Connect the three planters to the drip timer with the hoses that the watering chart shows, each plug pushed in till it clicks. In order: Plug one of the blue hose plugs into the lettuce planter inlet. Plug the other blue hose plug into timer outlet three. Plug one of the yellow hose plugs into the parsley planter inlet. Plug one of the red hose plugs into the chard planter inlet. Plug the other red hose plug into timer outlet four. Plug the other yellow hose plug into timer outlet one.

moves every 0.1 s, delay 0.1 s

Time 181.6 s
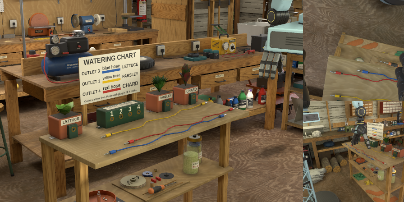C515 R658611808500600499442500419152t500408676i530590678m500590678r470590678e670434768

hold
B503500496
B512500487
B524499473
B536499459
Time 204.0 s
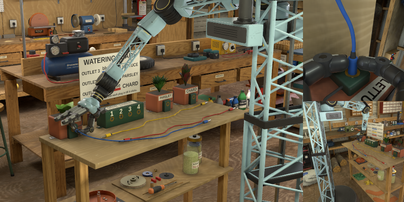C515 R414668743451572450447431451014t500479657i530604673m500517659r470604673e522532795

Rt500493501i500517487m500508501r500517487
Rt500498501i500514490m500504501r500514490
Ri500510493r500510493
Ri500505496m500499500r500505496
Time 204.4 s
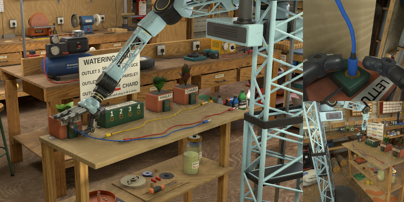C515 R414668743451572450447431451027t500474658i530617664m500524660r470617664e522532795

Rt500501500i500506495r500506495
Ri500505496r500505496
Ri500505496
Ri500503497r500503497
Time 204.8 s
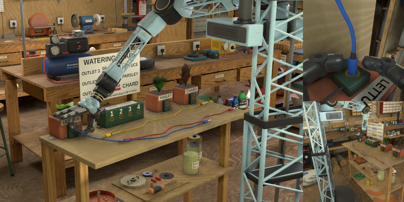C515 R414668743451572450447431451025t500475658i530623659m500523660r470623659e523532795

hold
Ri500502498
Ri500504496
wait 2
R506494502
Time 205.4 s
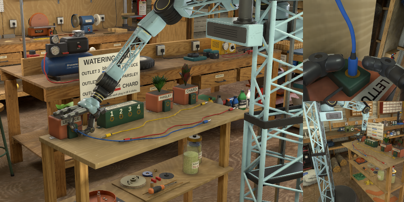C515 R414668743451572450447431451025t500475658i530622659m500523660r470625657e522532795

R513488505
R523483510501503499500
R532483513502506498500
R540485515503509497500
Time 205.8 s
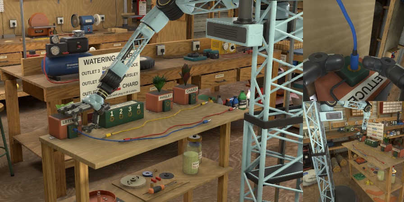C515 R422663746450573454444432452025t500475658i530622659m500523660r470625657e528525804

R544486516503512496500
R548488518503514495500
R551489518503515494500e533482533
R553491519504515493500e534486531
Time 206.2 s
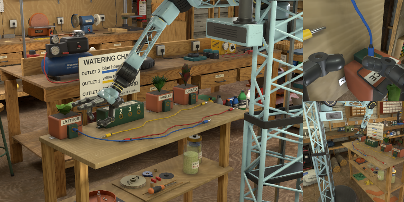C515 R441658753447578467432438461025t500475658i530622659m500523660r470625657e542517819

R552492519504516493500
R553495519503517492500
R553496519503517492500e529492521
R552497519502517492500e529495519
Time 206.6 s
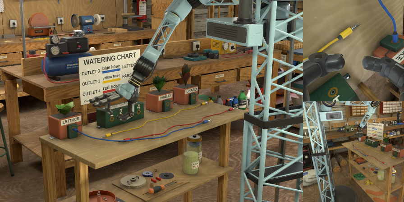C515 R463655761449585483419447476025t500475658i530622659m500523660r470625657e556515830

R552498519502518491500e527495517
R551497520502518491500e524493514
R552500519502518491500e522495512
R550498520501518491500
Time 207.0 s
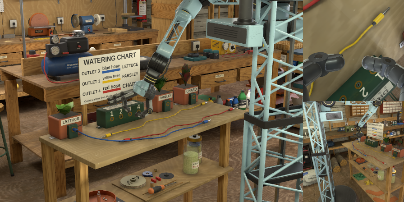C515 R484654769457590497410456497025t500475658i530622659m500523660r470625657e568513837

R551501520500518491500
R550501520500518491500e526497512
R550502519499518491500e528499512
R550502519499518491500e529498512
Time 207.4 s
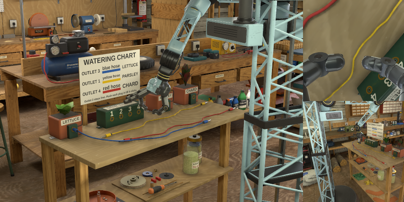C515 R505654777468594505408467521025t500475658i530622659m500523660r470625657e579512842

R549502520498517491500e529496511
R548503520498516492500e530496510
R547504520498516493500
R547505519497515493500
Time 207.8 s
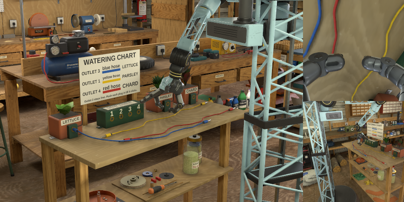C515 R525655784479597509412478542025t500475658i530622659m500523660r470625657e593510846

R545505519497514493500e534496508
R545505518497513494500e536497507
R544506517497512495500e537499506
R542507517497511495500e533497506
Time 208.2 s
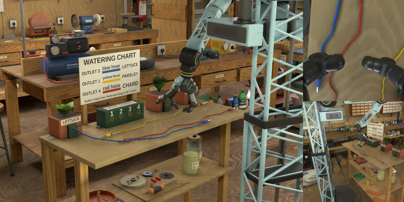C515 R541657791487599507419485557025t500475658i530622659m500523660r470625657e604509849

R540509517498510495500e532497504
R538512516498508497500e531501502
R536512515498506498500e532500502
R536513514498505498500e530501501
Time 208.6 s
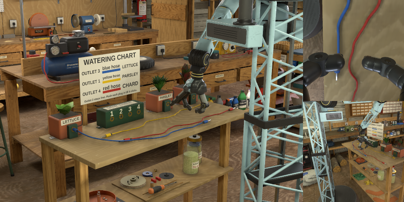C515 R559661798493600505427492568025t500475658i530622659m500523660r470625657e621509850

R533512513499505498500e526502500
R525509511499504498500e519500501
R518507507e513500501
R509504503499501499500e507500500
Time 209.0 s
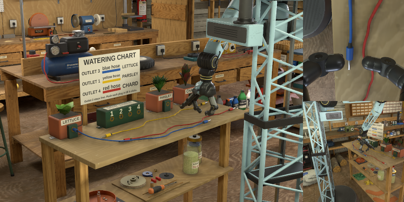C515 R570665802496600504431494572025t500475658i530622659m500523660r470625657e630509850

R503501501
hold
hold
hold
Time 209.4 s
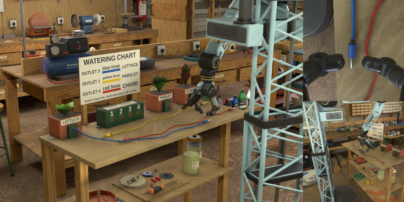C515 R571665802496600503431495573025t500475658i530622659m500523660r470625657e631509850

R501508499
R501517498501499500500
R501523497
R500523499e499524499
R500521499e503522499
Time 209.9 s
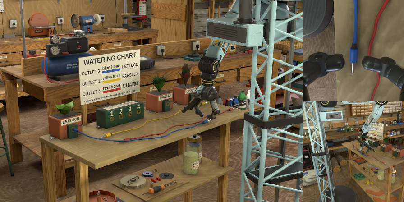C515 R571672801496600504431495572025t500475658i530622659m500523660r470625657e629517850

R500516500
R500509500
R500503500
hold
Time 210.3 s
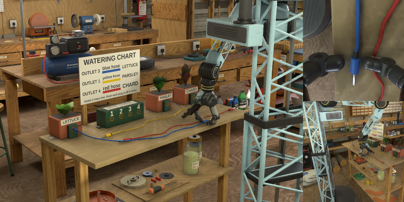C515 R571677801496600504431495572025t500475657i530622659m500523660r470625657e630521850

hold
Rt500503501i500503497m500497500
Rt500504501m500495500
hold
Rt500503500m500495500
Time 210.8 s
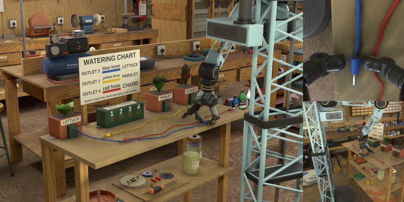C515 R571677801496600504431495572020t500478657i530621660m500521660r470625657e630521850

Rt500503500m500495500
Rm500495500
Rt500503501m500495500
Rt500503501m500495500
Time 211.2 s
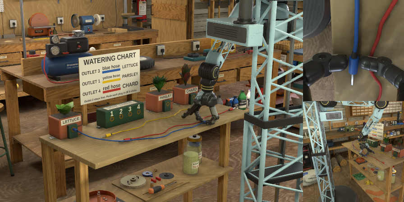C515 R571677801496600504431494572014t500480657i530621660m500517660r470625657e630521850

Rt500503501m500495500
Rt500503498i500503497m500493496r500499501
Rt500511494i500500499m500480488r500494505
Rt500518488i500496503m500469478r500493506
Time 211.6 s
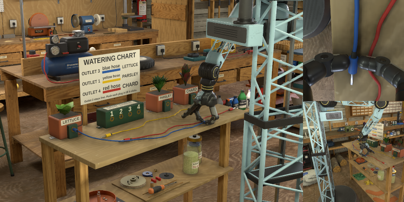C515 R571677801496600504431494572009t500483657i530621661m500515660r470624657e630521850

R501499500t500520487i500494505m500468477r500492506
R501494499i500495504r500492506
R499487499500499500500i500496503m500469478r500492506
R495480499500497501500i500496502r500492505
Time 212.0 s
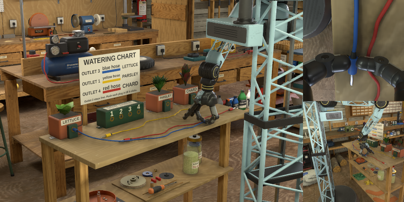C515 R571675801496600504430494572006t500484657i530612668m500513659r470613666e630519850

R490472498501494501500i500497502r500492505e492475501
R484465497501491502500i500498501r500492505
R479462495502488502500i500495503r500492505e482465500
R474465494503485503500r500492504
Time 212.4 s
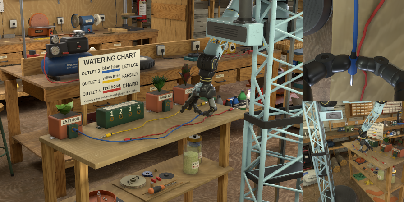C515 R565662800493600505423491563006t500484657i530607671m500513659r470603672e625507850

R471471493503482504500
R470479494502481505500i500496502r500495502
R471487494502481505500e477485497
R472491494502481505500e480491497
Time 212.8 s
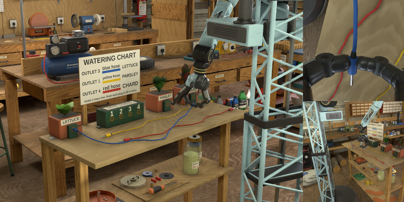C515 R553653798485599506410484541006t500484657i530602673m500513659r470596675e614497849

R472494494502481505500i500497501r500498501e480493497
R472495494501481505500e480494496
R472497494501481505500i500497501
R472498495500481506500i500496502
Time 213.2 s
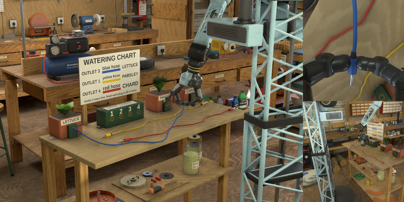C515 R542651795478597504404477515006t500484657i530598675m500513659r470595676e605494848

R472500495500481506500
R472500495500481506500
R472500494499481506500e482497495
R471501495499482506500e482497495
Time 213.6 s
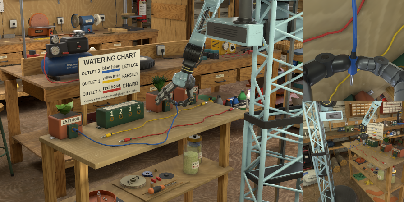C515 R530651793470595496405470489006t500484657i530595676m500513659r470595676e597491846

R470502495499481505500e479498494
R469504495498481505500e476498493
R468505494498481505500
R467507494498481505500
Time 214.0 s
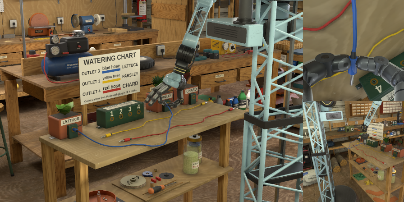C515 R517652791465593486414463465006t500484657i530595676m500513659r470595676e586490843

R465512494497482505500
R460518493497482505500
R459523494497483504500
R459525497497486503500
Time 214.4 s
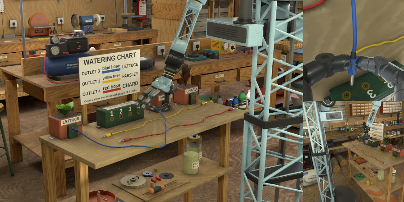C515 R502659788465590473428456446006t500484657i530595676m500513659r470595676e571495837

R463523503498490502500
R469518510499494502500
R477512514
R484508514
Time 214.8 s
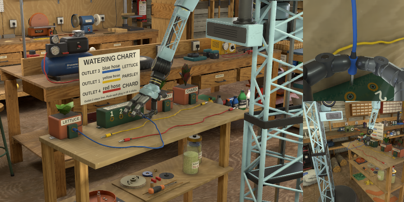C515 R489667791466588468436453440006t500484657i530595676m500513659r470595676e560502832

R490504510
hold
hold
hold
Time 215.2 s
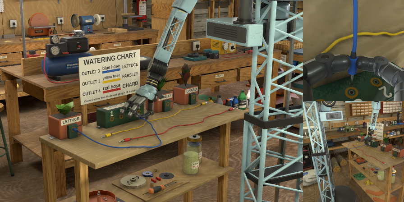C515 R486668794466588468435453440006t500484657i530595676m500513659r470595676e559503832

Ri500516491r500515492
R500500500i500520488r500520488
Ri500520488r500520488
Ri500518486r500517487
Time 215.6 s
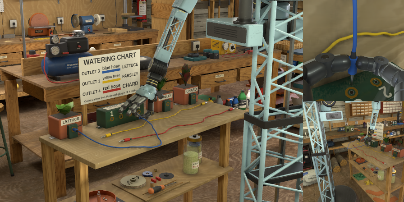C515 R486668794466588468435453440006t500484657i530614666m500513659r470613666e559503832

Ri500513490r500513490
hold
hold
Rr500501499
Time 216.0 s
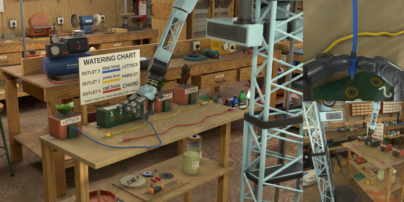C515 R486668794465588468435453440006t500484657i530626656m500513659r470626656e559503832

hold
hold
R499500501
R498500502
R496500504
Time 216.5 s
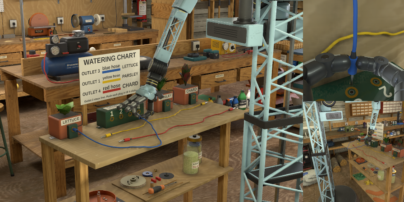C515 R486668794465588468435453440006t500484657i530626656m500513659r470625657e558503832

R496499504
R496499504
R496499504
R496500505
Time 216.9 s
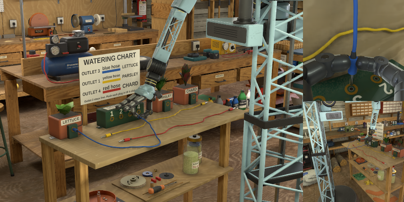C515 R484668796466588468435453440006t500484657i530626656m500513659r470625657e557503831

R496500505
R496500505
R496500505
R496500504
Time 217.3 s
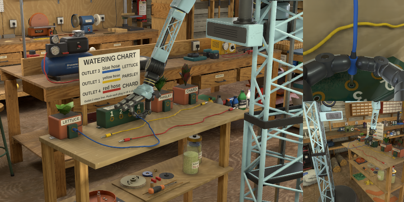C515 R483668798465588468435453440006t500484657i530626656m500513659r470625657e556503830

R498500502
hold
hold
R498499503
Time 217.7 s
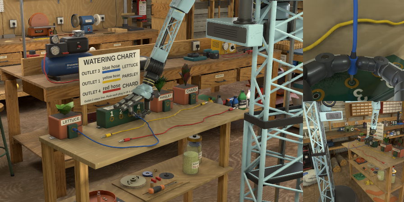C515 R482668798466588468435453440006t500484657i530626656m500513659r470625657e556503830

R495500505
R493500507e494500496
R493500507e494500496
R493499508e496499497
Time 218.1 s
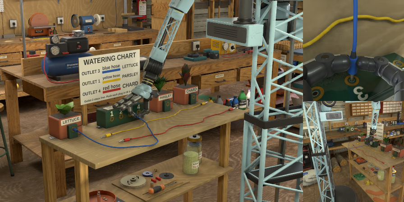C515 R480668800466588468435453440006t500484657i530626656m500513659r470625657e554503829

R494499508e495501497
R494499508e497500498
R492499509e496499497
R491500510e496500497
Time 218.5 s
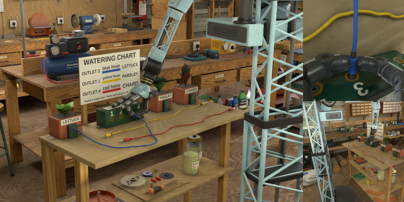C515 R479668801466588468435453440006t500484657i530626656m500513659r470625657e553503828

R490499512e494500496
R492499509
hold
hold
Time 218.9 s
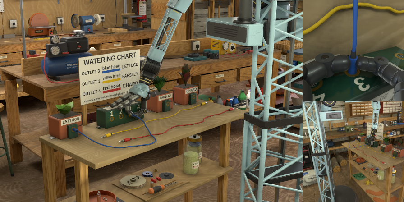C515 R478668803466588468435453440006t500484657i530626656m500513659r470625657e552503828

R499500501
R502500498
R503500498
hold
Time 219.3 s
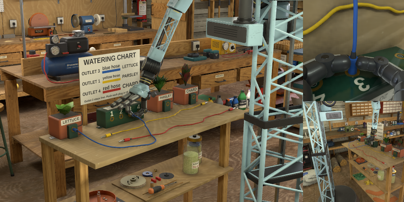C515 R478668803465588468435453440006t500484657i530626656m500513659r470625657e553503828

R502500498
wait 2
Rt500510494m500483490r500501499
R501500499t500499500m500499500r500501500
Rm500499500
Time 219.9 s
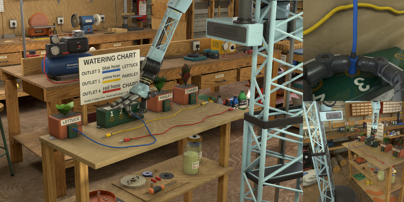C515 R478668803465588468435453440007t500483657i530626656m500513659r470625657e553503828

Rm500500499
R501501499t500500499m500500499r500501499
Rt500499499
Rt500495500m500504500
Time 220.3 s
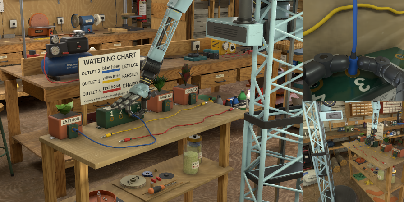C515 R478668803466588468435453440011t500481657i530626656m500515659r470623659e553503828

Rt500491501i500499501m500508500
Rm500509501
Rt500497501m500505501
Rm500501501
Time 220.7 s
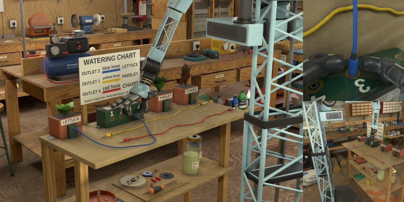C515 R478668803466588468435453440026t500474658i530625657m500524660r470623659e553503828

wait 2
R505492500
R511485501
R522481501501501500500
R533482501501502500500
